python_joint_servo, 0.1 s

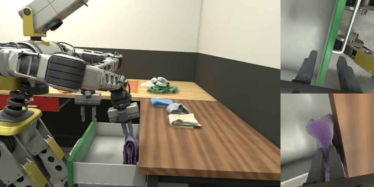R joints 91 42 -106 114 69 -72 -12, 441 -148 826, 26 -1 -97, 97 -3 26, 8. L joints 84 20 -101 131 76 -84 21, 247 33 825, 1 0 -100, -100 2 -1, 36. Torso joints 349. Base. Camera 455 -966 1184, 2 97 -22, 100 -1 5
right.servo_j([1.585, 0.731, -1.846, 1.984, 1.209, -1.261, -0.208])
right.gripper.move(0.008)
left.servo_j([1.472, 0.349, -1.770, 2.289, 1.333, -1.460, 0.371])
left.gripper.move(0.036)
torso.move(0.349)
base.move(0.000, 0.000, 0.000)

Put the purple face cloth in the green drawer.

right.servo_j([1.541, 0.724, -1.871, 1.991, 1.076, -1.225, -0.147])
right.gripper.move(0.005)
left.servo_j([1.528, 0.445, -1.753, 2.263, 1.383, -1.448, 0.250])
